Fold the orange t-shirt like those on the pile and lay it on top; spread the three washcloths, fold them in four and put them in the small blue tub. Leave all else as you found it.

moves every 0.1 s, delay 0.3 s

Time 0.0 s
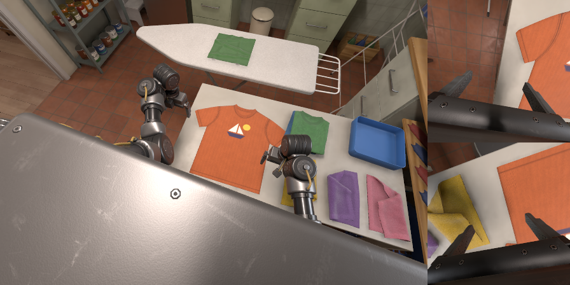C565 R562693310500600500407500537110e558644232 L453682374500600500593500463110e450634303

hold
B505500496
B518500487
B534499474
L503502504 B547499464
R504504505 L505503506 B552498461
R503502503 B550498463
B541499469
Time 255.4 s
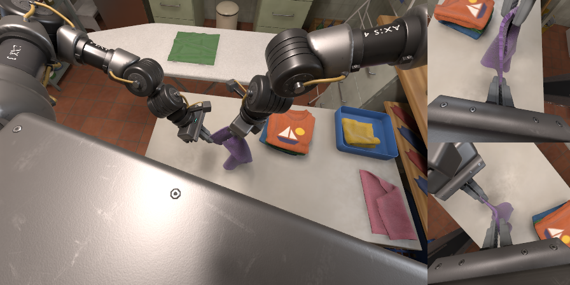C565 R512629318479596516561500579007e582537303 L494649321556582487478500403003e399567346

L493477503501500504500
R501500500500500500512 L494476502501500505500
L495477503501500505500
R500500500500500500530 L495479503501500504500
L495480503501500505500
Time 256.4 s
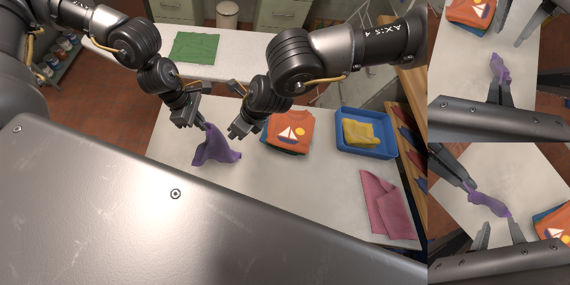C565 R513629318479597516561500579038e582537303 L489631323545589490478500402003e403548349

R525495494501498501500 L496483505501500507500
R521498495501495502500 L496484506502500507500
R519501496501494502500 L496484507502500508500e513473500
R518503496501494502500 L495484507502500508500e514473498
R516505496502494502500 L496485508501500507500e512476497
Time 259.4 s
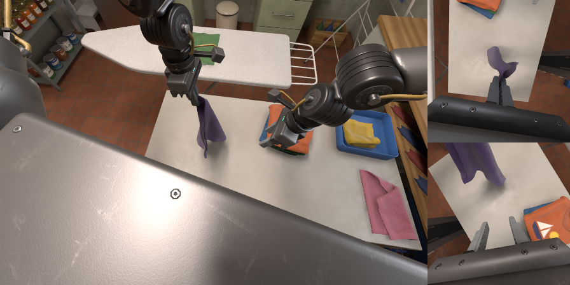C565 R535630313469594516546500589044e612541290 L483611332517598496478500402003e416519348

hold
hold
hold
hold
hold
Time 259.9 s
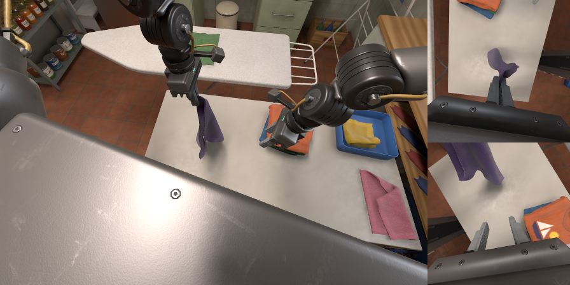C565 R535630313469594516546500589044e612541290 L483611332517598496478500402003e416519348

hold
hold
hold
hold
hold
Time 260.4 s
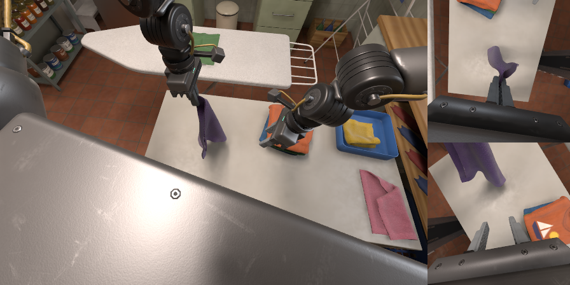C565 R535630313469594516546500589044e612541290 L483611332517598496478500402003e416519348

hold
hold
hold
hold
hold
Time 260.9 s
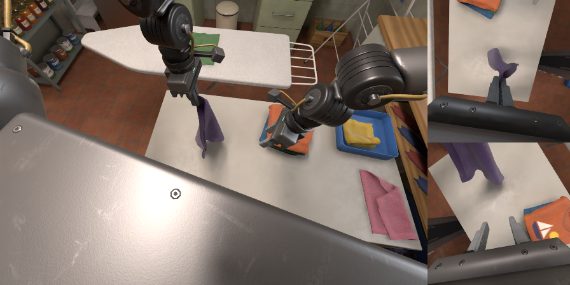C565 R535630313469594516546500589044e612541290 L483611332517598496478500402003e416519348

hold
hold
hold
hold
hold
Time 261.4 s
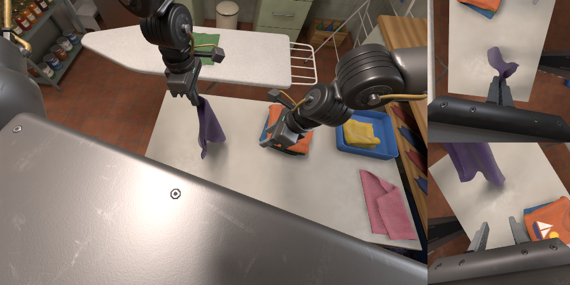C565 R535630313469594516546500589044e612541290 L483611332517598496478500402003e416519348

hold
hold
hold
hold
hold
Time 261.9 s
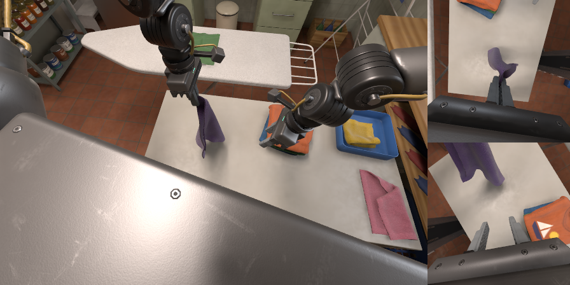C565 R535630313469594516546500589044e612541290 L483611332517598496478500402003e416519348

hold
hold
hold
hold
hold
hold
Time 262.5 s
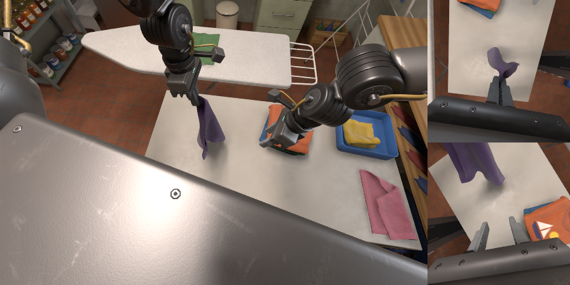C565 R535630313469594516546500589044e612541290 L483611332517598496478500402003e416519348

hold
hold
hold
hold
hold
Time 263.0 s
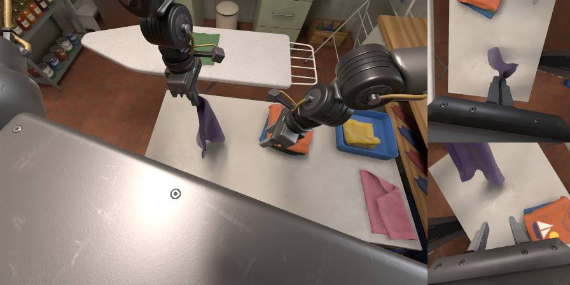C565 R535630313469594516546500589044e612541290 L483611332517598496478500402003e416519348

R499501501 L500500501500498500500
R497503507501499502500 L500500505500492500500
R495505514502498504500 L500500510500486500500
R495506519503497506500 L500500513499483500500
R495506520503497506500e504510498 L500500514499482500500
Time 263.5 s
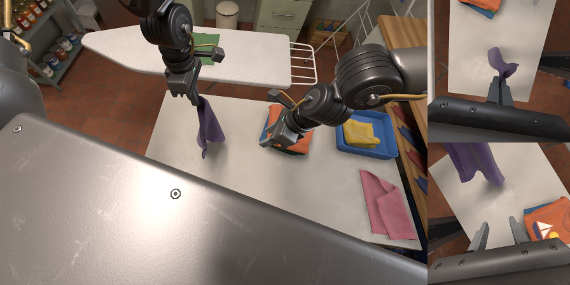C565 R535631314469594516546500589044e612541290 L483611332517598496480500402003e416519348

R495507519503498506500e502510499 L500499514500482501500
R494506518502498506497e502513499 L500499514500481501500
R494506518502498506497 L500500513500481501500
R495506519503498506500 L500500513500482500500
R494506519503498506500 L500500513500482500500
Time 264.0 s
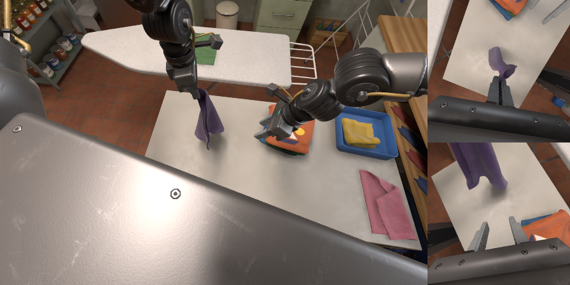C565 R532635323460590518542501591044e613547289 L483611339516599501510499401003e416520348

R494507519503498505500 L499500514500482500500e503497499
R494507518502497505500 L499500513500482501500
R494506518502497506500 L500499513500482501500
R494506518502498506500 L500500513500482501500
R494506518503498506500 L501500514500482500500
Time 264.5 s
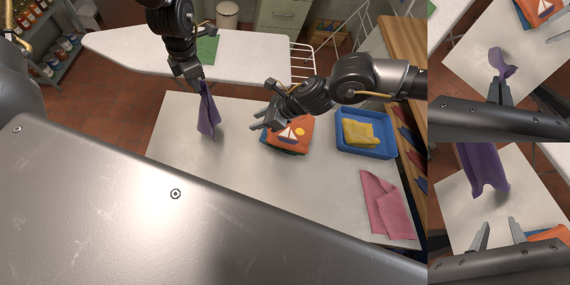C565 R529638333450584520538501592041e613555289 L483611346515599506542499409003e417520348

R494506519503498506500 L500500514500481500500
R494506519503498506500 L500500514500481500500
R494506518502498505500 L500499513500482501500
R494506518502498505500 L500499513500482501500
R495506518503498506500 L500499513500482501500
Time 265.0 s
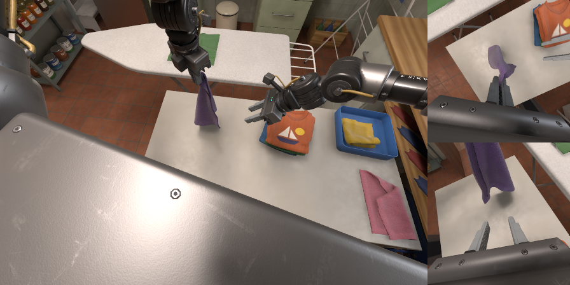C565 R526641342441578521534501594041e611562290 L483611353511599509569499428003e419519348

R495507517503498506500 L500500513500483500500e506498500
R497504511 L500500508500489500500
hold
hold
hold
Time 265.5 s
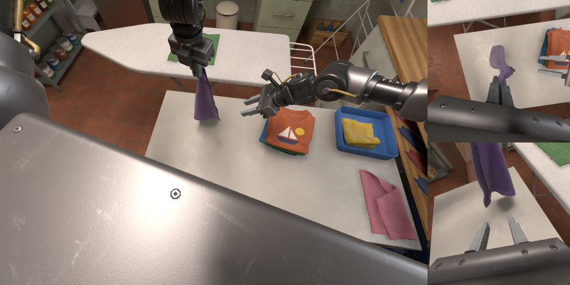C565 R524644352433571521530500595041e607568292 L483611360507599512588500452003e422519349

R500500500
hold
hold
hold
hold
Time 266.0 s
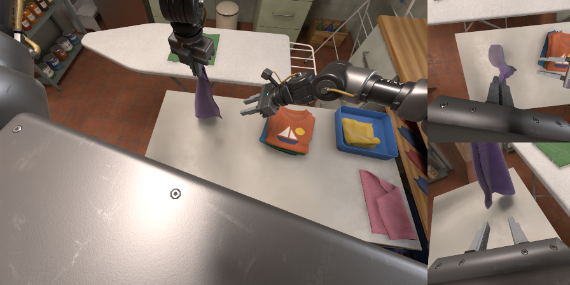C565 R523644352433571522530500595041e606569292 L483611360507599512589500453003e423519349

hold
hold
hold
hold
hold
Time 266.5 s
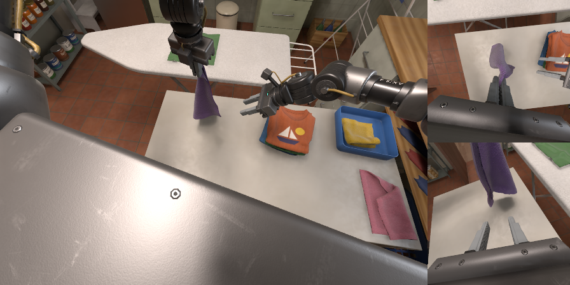C565 R523644352433571522530500595041e606569292 L483611360507599512588500453003e422519349

hold
hold
hold
hold
hold
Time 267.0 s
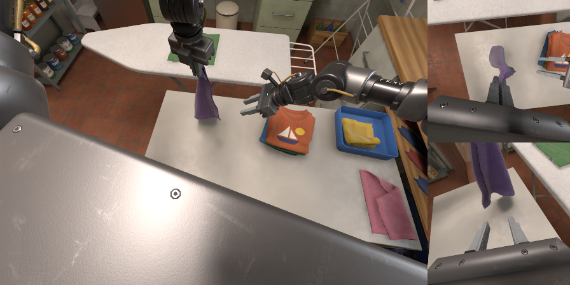C565 R523644352433571522530500595041e606569292 L483611360507599512588500453003e422519349

hold
hold
hold
hold
hold
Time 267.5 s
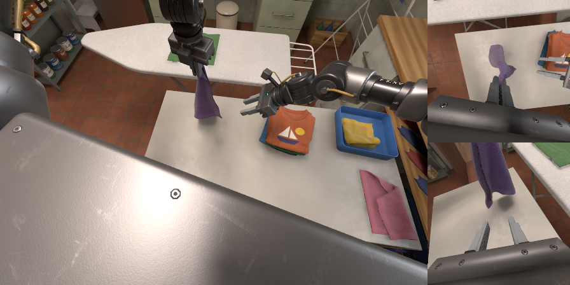C565 R523644352433571522530500595041e606569292 L483611360507599512588500453003e422519349

hold
hold
hold
hold
hold
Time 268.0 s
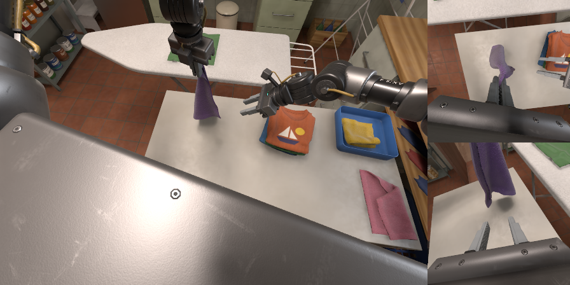C565 R523644352433571522530500595041e606569292 L483611360507599512588500453003e422519349

R485504494500506501497
R472508489501512502496
R466511488501515503500
R469511492501515502500
R473512495501515502500
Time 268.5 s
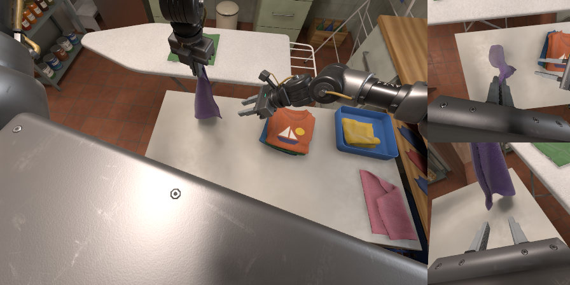C565 R520646351433570525535500594037e606570292 L483611360507599512588500453003e422519349

R477512498501515502496
R481512502501509502500
R483513505501503501497
R487514509
R490514510
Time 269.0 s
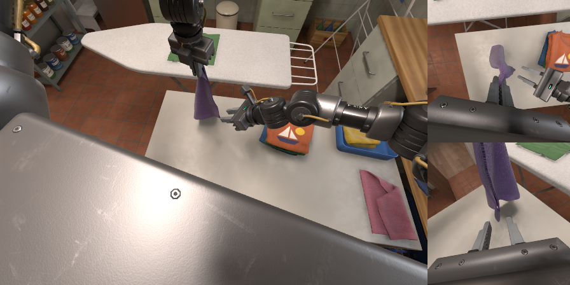C565 R505652348440567543558500581033e601582291 L483611360507599512588500453003e423519349

R494508507
hold
hold
hold
hold
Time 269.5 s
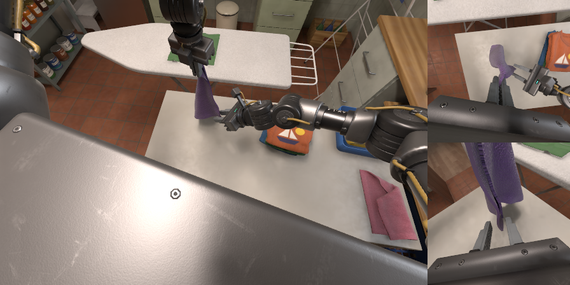C565 R500657352440567544559500581030e593588292 L483611360507599512588500453003e423519349

hold
hold
hold
hold
hold
hold
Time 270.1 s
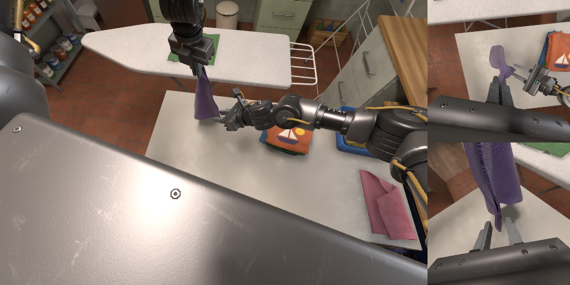C565 R500657352440567544559500581030e593588292 L483611360507599512588500453003e423519349

hold
R500500500500500500492
hold
hold
hold
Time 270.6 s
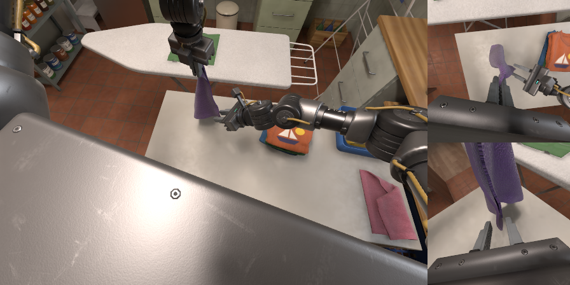C565 R500657352440567544559500581030e593588292 L483611360507599512588500453003e422519349

R500500500500500500492
hold
hold
hold
hold
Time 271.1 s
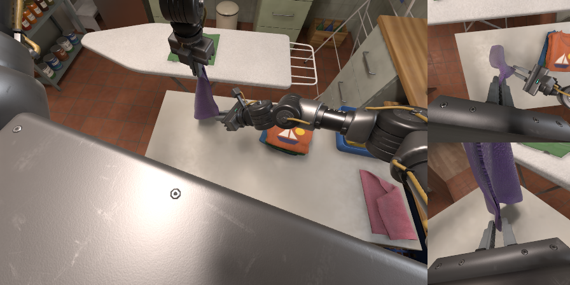C565 R500657352440567544559500581014e593588292 L483611360507599512588500453003e422519349

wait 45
R500500499500500500493
R500500499500500500493
R500500500500500500493
R500500500500501500495
hold
R500499500500500500500
hold
hold
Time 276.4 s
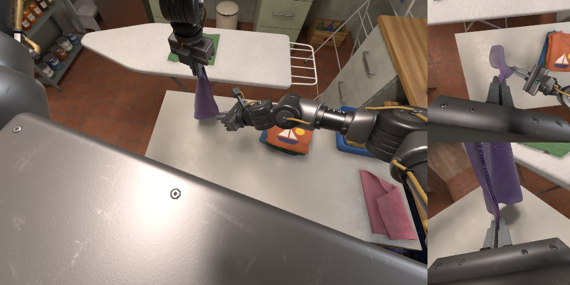C565 R500657352440567544559500580004e593588292 L483611360507599512588500453003e422519349

hold
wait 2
R512495500498497496500 L499501502498500498500
R524490500496494493500 L498503504496500496500
R530486501495493492500 L497505505494500494500
R527486501495493492500e508466508 L498505506494500494500
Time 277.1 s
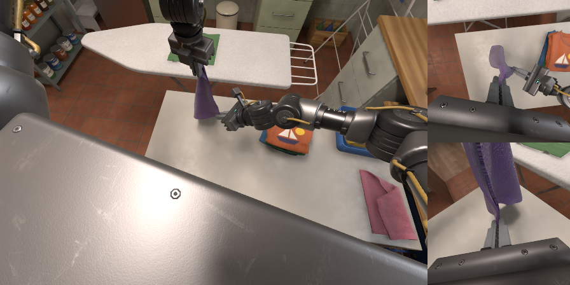C565 R500657352440567544559500580003e593588292 L483611360507599512588500453003e422519349

R526484502495492491500 L498505505495500494500
R524483502495492491500 L498505505495500495500
R522482502495493491500 L498506504495500495500
R519482503495493491500 L498507505494500494500
R517481504495492491500 L498507505494500494500
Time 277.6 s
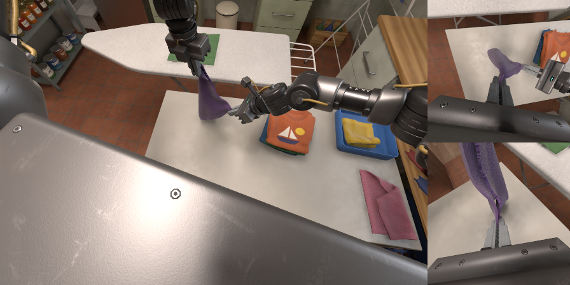C565 R513651352445577532550499587003e598573296 L482613362515599503588488454003e415524349

R515479505496492490500 L498507505494501494500
R513477505496493490500 L498508505495501494500
R513476504497493490500 L499509505495501494500
R512474504497492490500 L499509504494500494500
R512473505497492490500 L499509504494500493500
